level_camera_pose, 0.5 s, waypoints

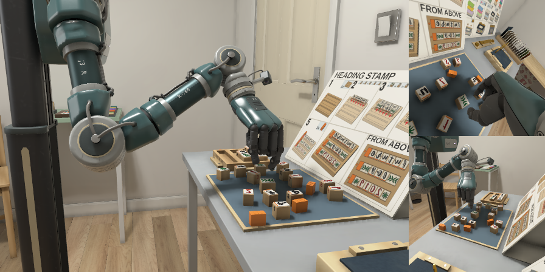R 126 186 652, 1 100 1, 57 1 -82, 17, tips 16 24 124, 15 70 126, 6 44 74, -10 40 66, -21 39 60. Base. Camera 263, 0 20 98, 100 0 0
R531547413501600501557501418017t500500500i500500500m500500500r500500500l500500500 B500500500

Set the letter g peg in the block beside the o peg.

R533551398501600501532500405018
